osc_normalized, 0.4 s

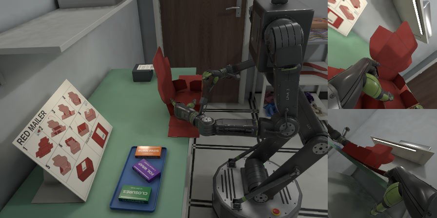R 310 -266 796, 63 53 -57, 44 37 82, 71, tips 15 -13 123, 16 104 124, 6 44 74, -10 40 66, -22 39 60. L 406 83 897, 1 -100 -8, -100 -1 -7, 63, tips 17 2 125, 14 -109 122, 6 -43 75, -10 -41 65, -21 -39 59. Base. Camera 308 1133 1517, 16 -83 -53, -99 -13 -8

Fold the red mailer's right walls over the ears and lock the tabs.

[0.026, 0.096, 0.302, -0.017, 0.010, 0.184, -0.51, 0.000, 0.000, 0.000, -0.006, 0.004, -0.003, 0.000, 0.000, 0.000, 0.000, 0.000, 0.000, 0.000, 0.000, 0.000, 0.000, 0.000, 0.000, 0.000, 0.000, 0.000, -0.36, 0.000, 0.000, 0.000, 0.000, 0.000, 0.000, 0.000, 0.000, 0.000, 0.000, 0.000, 0.000, 0.000, 0.000, 0.000, 0.000, 0.000, 0.000]
